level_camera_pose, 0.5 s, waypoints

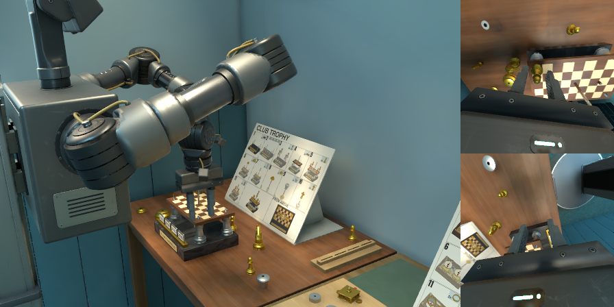R -96 503 1113, 0 100 0, -90 0 -43, 40. L -124 544 1414, 0 100 0, 21 0 -98, 36. Base. Camera 674, -1 30 95, 100 4 0
R476626528500600500410500457040 L469636603500600500521500402036 B500500500

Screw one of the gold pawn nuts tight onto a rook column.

L469637603500600500596500471036
